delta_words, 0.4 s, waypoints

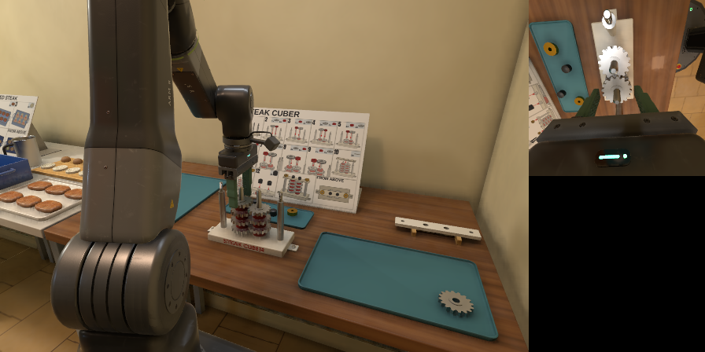R -61 327 694, 0 100 0, -39 0 -92, 63. Base. Camera 443, 0 37 93, 100 1 0

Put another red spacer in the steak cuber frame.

R left 64 up 20 away 28 B500500500
